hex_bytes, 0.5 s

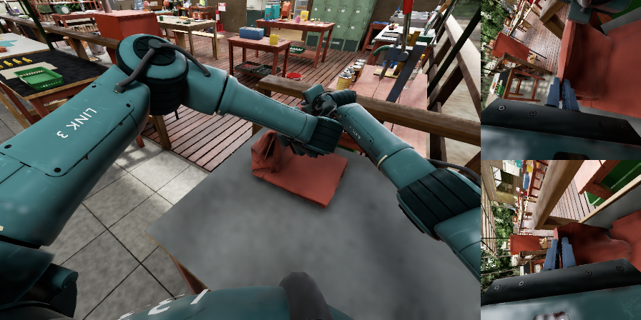R 232 323 651, -8 46 88, 50 78 -36, 7. L 119 316 486, -17 49 86, 49 80 -35, 7. Base. Head 15 42. Camera 1308, 0 67 74, 100 0 0

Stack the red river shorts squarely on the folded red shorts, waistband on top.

820A9A7D272B7F7753F69826A8F7CD71E7F3764F2C800800800800800
